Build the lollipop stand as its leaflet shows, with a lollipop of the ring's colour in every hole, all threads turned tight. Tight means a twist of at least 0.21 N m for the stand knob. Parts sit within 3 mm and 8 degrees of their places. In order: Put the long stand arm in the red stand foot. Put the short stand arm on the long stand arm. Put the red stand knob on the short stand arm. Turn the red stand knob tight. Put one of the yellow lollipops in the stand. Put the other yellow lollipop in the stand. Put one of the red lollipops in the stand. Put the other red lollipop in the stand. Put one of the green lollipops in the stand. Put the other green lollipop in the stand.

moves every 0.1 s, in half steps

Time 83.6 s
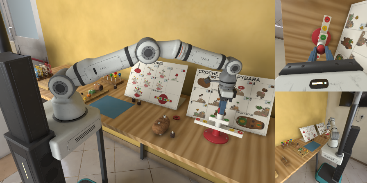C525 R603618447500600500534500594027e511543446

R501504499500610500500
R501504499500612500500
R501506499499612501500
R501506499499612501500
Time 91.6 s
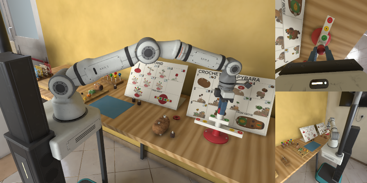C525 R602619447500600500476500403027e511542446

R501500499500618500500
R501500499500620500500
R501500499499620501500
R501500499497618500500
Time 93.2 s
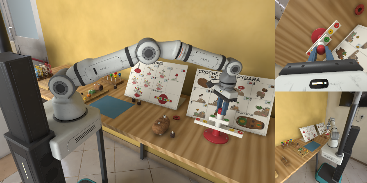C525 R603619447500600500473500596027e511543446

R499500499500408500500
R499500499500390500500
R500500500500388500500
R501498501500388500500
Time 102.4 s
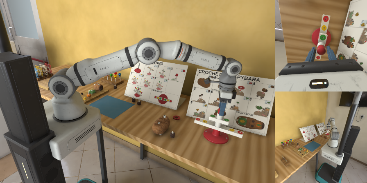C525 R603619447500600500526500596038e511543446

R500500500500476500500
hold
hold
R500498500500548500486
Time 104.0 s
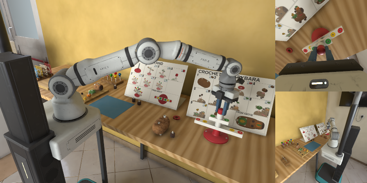C525 R602620447500600500548500412027e511543446

R501500499499612499500
R501500499499610499500
R501500499500610500500
R501500499500610500500
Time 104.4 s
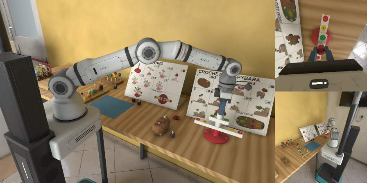C525 R602620447500600500458500409027e511543446

R501500499500610500500
R501500499500610500500
R501500499497612500500
R500500497497612500500
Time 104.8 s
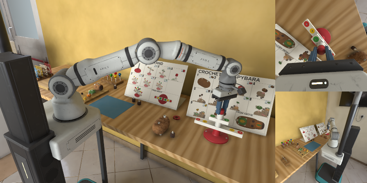C525 R603620447500600500404500471027e511543446

R500500497500610500500
R501500499500610500500
R500500497499610499500
R500500497499610499500
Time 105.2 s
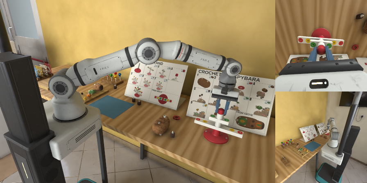C525 R603620447500600500414500551027e511543446

R500500497500610500500
R500500497500610500500
R500500497499604501500
R500500497499566501500
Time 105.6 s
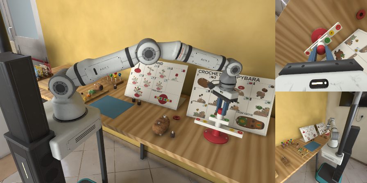C525 R603620447499600500473500596027e512543446

hold
R500500497499502499500
hold
hold
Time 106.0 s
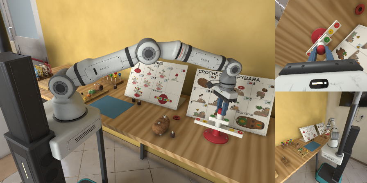C525 R603620447500600500477500597027e511543446

R499500499500452500511
R499500499500406500500
R499500499500390500500
R500498500500388500500
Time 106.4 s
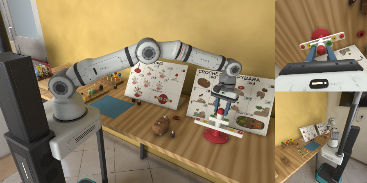C525 R602620447500600500423500564038e511543446

R501498501500388500500
R501500501501390501500
R500500500501390501500
R499500499500390500500
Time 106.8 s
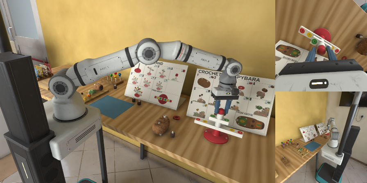C525 R603620447500600500401500486038e511543446

R499500499500390500500
R500500500501390501500
R500500500501390501500
R500500500500390500500
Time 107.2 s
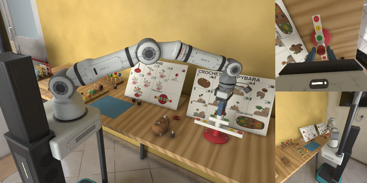C525 R603620447500600500436500423038e511543446

R500498500500388500500
R500498500500388500500
R500500500501390501500
R500500500501390501500
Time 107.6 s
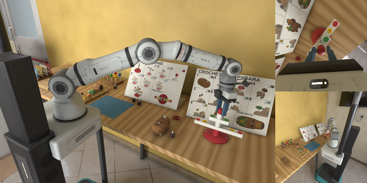C525 R603620447500600500524500403038e511543446

R500500500500390500500
R499500499500390500500
R499498501500390500500
R500498500501390501500
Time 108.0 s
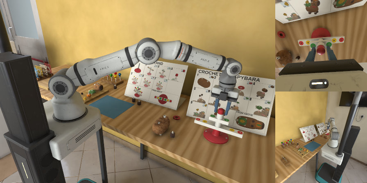C525 R603619447500600500588500452038e511543446

R500500500501390501500
R500500500500390500500
R500500500501390499500
R500498500501388499500
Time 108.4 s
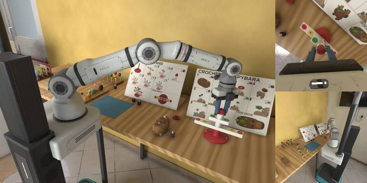C525 R603620447500600500594500533038e511543446

R499500499500388500500
R500500500500390500500
R500498500500390500500
R500498500500398500500
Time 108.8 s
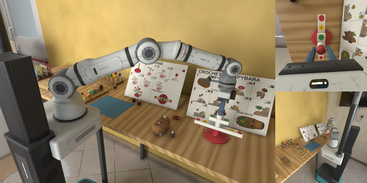C525 R603619447500600500539500592038e511543446

R500500500500436500500
R500500500
hold
R500498500500500500500
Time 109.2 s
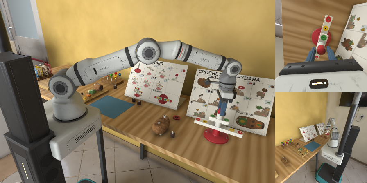C525 R603619447500600500521500598038e511543446

hold
R500500500500508500486
R500500500500546500500
R500500500500588500500
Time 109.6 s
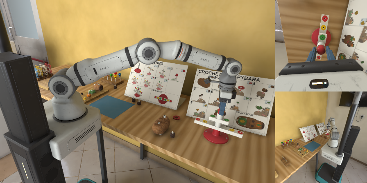C525 R603619447500600500544500590028e511543446

R500500500500606500500
R500500500500610500500
R500502500500610500500
R500502500500606500500
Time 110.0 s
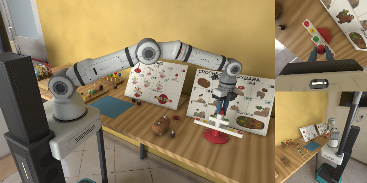C525 R603619447500600500592500539027e511543446

R500502500500580500500
R500500500500552500500
R500500500500540500500
R500500500500536500500
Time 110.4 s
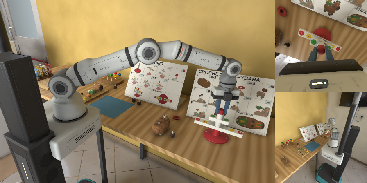C525 R603619447500600501599500489027e511543446

R500502500500536500500
R500502500500542500500
R500502500499566501500
R500502500497588500500
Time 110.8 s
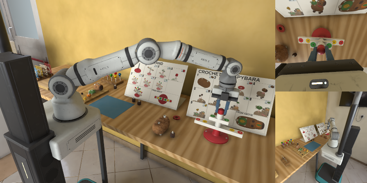C525 R602619447500600500586500449027e511543446

R500502500499576499500
R500502500500552500500
R501502499500540500500
R501500499500536500500
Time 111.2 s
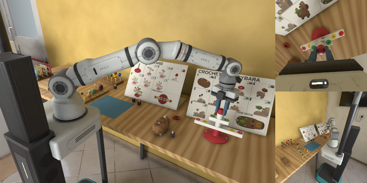C525 R602619447500600500559500419027e511543446

R501500499500536500500
R501500499500542500500
R501502499499568499500
R501502499499594499500
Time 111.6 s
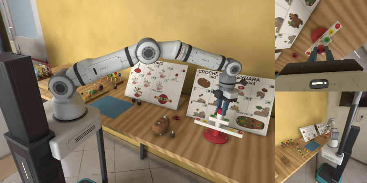C525 R602619447500600500519500402027e511543446

R501502499500606500500
R501502499500610500500
R501502499499612499500
R501502499499610499500
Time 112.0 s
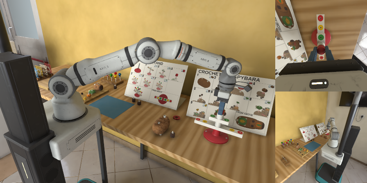C525 R602619447500600500440500420027e511543446

R501502499500610500500
R501502499500610500500
R500502497499610501500
R500502497499612501500
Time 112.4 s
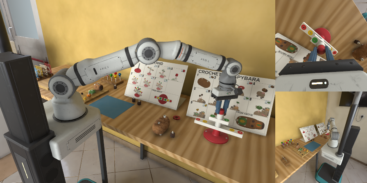C525 R603620447500600500401500490027e511543446

R500502497499612499500
R500500500500500500500
hold
hold
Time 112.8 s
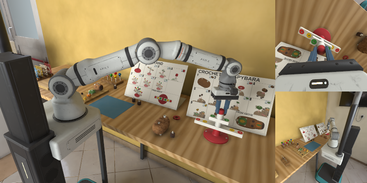C525 R603620447500600500400500500027e511543446

hold
hold
R500498500500494500511
R500498500500464500500
R500498500501434501500
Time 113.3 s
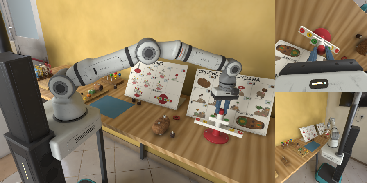C525 R603620447500600500401500489028e511543446

R499496501501420501500
R500498500500418500500
R500498500500418500500
R500498500500422500500
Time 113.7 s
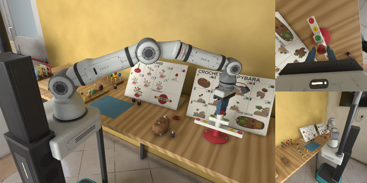C525 R603619447500600500425500434038e511543446

R500500500500452500500
R499500501500484500500
hold
hold
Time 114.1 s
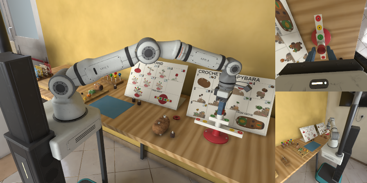C525 R602619448500600500441500419038e511543446

R500498500500500500462
hold
hold
hold
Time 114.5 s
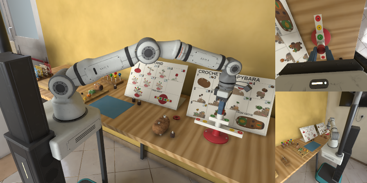C525 R602619447500600500441500419027e511543446

hold
hold
R501500501500502500500
R501500501500516500500
R501500501500532500500
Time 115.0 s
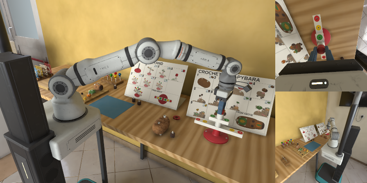C525 R602619447500600500435500424026e511543446

R501500501500540500500
R501500501500540500500
R501500501500540500500
R501500501500540500500
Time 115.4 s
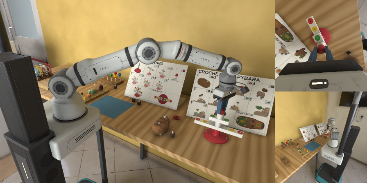C525 R602619448500600500416500446026e511543446

R500500500500540500500
R500500500500542500500
R500500500500542500500
R500500500500542500500
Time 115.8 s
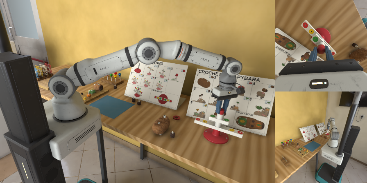C525 R602619448500600500404500472026e511543446

R500500500500542500500
R500500500500542500500
R500500500500542500500
R500500500500542500500
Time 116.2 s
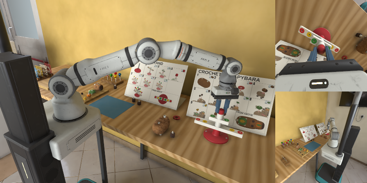C525 R603619448500600501400500501027e511543446

R500500500500542500500
R500500500499542501500
R500500500499542501500
R500500500500542500500
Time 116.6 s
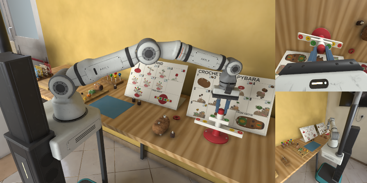C525 R603619448500600500404500527027e511543446

R500500500500540500500
R500500500500540500500
R500500500500540500500
R500500500500542500500
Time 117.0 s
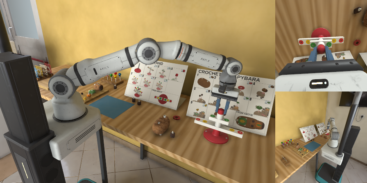C525 R603619448500600501415500553027e511543446

R500500500500544500500
R500500500500544500500
R500500500500542500500
R499500499500542500500
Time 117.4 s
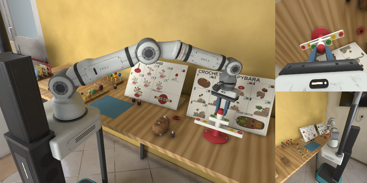C525 R603619448500600501437500578027e511543446

R497500500499542501500
R499500501499540501500
R500500503500540500500
R499500501500538500500
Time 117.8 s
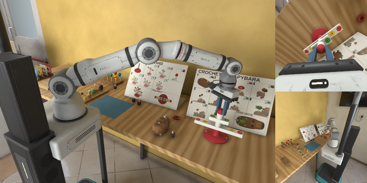C525 R603619447500600500463500593027e511543446

R497500500500524500500
R499500501500510500500
hold
hold
R499500501500502500516
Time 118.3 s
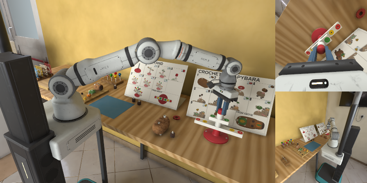C525 R603619447500600500469500595026e511543446

hold
hold
hold
hold
hold
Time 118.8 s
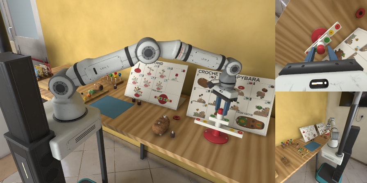C525 R602619448500600500470500595042e511542446

R500472500
R494446505
R473432524
R451438547500498500500
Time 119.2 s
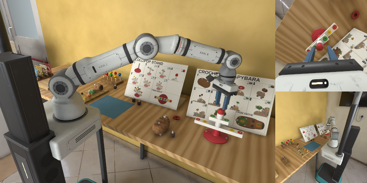C525 R600610450500600500470500595042e508536447

R432460567500494500500
R418488577500488500500
R421502574497474500500
R429502567497460500500
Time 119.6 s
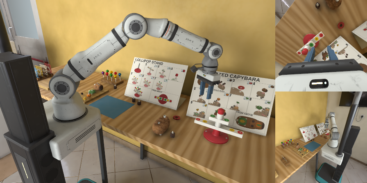C525 R584605465501600499460501592042e496517455

R430502563497454500500
R432504562497454500500
R433504563497456500500
R433504563497456500500
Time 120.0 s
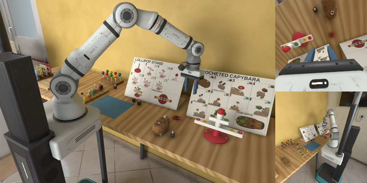C525 R570606479502600497431504573042e486508462

R433502563496456498500
R433502563496456498500
R433502563497454500500
R433504563497454500500
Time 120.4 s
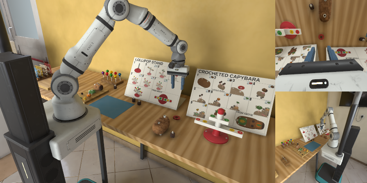C525 R557607492505600495413507549042e477501468

R433504563497456500500
R433504563497456500500
R433502563497456500500
R433502563497456500500
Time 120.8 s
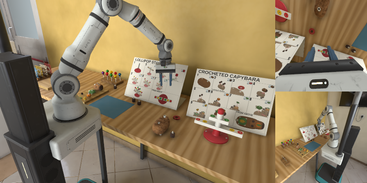C525 R540608507508600495401508513042e469497474

R435504565497456500500
R435504565497454500500
R433504563496454498500
R432502565496456498500
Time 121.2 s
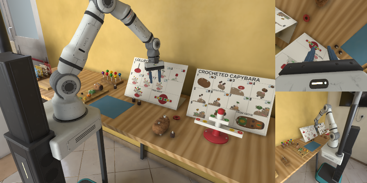C525 R528608520510599495402509482042e461495479

R432504565497456500500
R435504565497456500500
R433504563497456500500
R433502566497454500500
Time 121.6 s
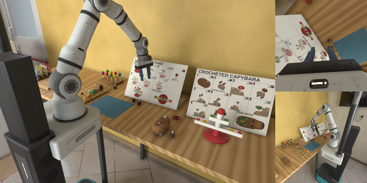C525 R511610536513599496416509447042e454494485

R435504565497454500500
R433504563497456500500
R432504565497456500500
R433504566497456500500
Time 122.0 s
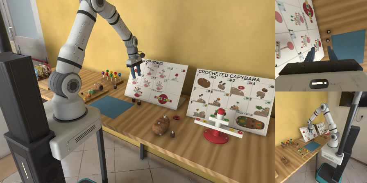C525 R496610550515599498439508421042e448495491

R435504565497456500500
R436504566497454500500
R439506569497454500500
R443510574499456499500
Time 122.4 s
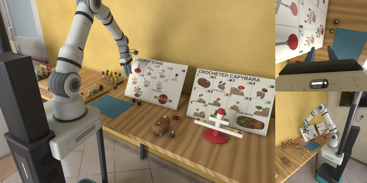C525 R483611565516599501469506405042e442497498

R448514577497456500500
R452514578497456500500
R455516581497456500500
R456516583496454498500
